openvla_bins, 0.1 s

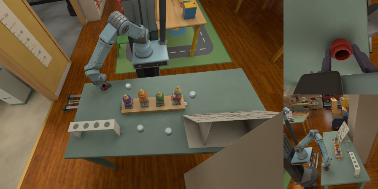R -290 -42 1030, 12 55 83, 25 -82 51, 48. Base. Camera 806, -13 -55 -82

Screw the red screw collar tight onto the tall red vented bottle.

128 124 120 127 125 124 152 128 128 128
